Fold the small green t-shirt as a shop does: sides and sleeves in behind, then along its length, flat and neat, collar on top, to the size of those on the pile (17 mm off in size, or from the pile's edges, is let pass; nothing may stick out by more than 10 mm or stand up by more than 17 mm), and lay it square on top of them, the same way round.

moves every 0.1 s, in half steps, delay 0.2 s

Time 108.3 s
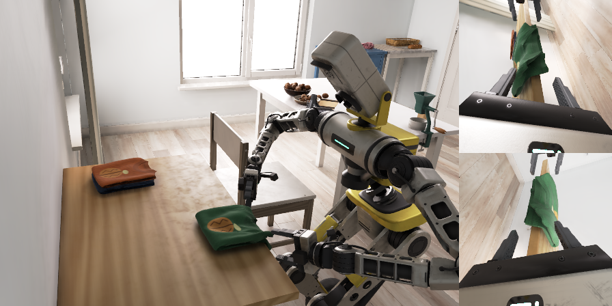C524 R522679537485526405496404474075e558644653 L541679485426527562521596483076e645646421

R500500500 L500500500
hold
hold
R498500493500502500506 L496500505500500500505
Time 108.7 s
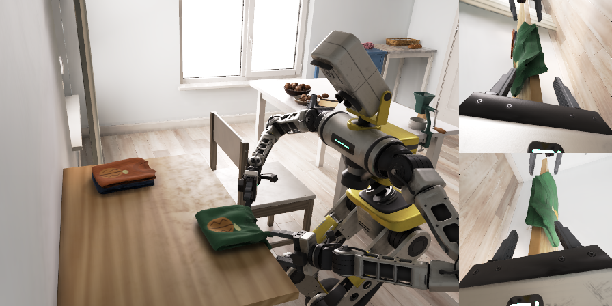C524 R522679537484526405496403474075e559646653 L541679486426526562520597483076e645648422

R498502489500502500512 L490500509500498500512
R499502487e495512492 L488502508
R497502486500502500506 L490502509500500500505e489510502
R497502486 L490502509500500500500
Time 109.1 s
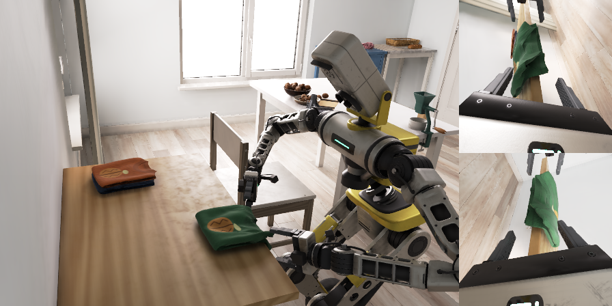C524 R521680535484526405496403474087e557647652 L539679487425526561520597484088e643648421

R499502487 L488502510500498500500
R500502483 L486502514
R500500477 L484500520
R502498473 L483498521e440464477
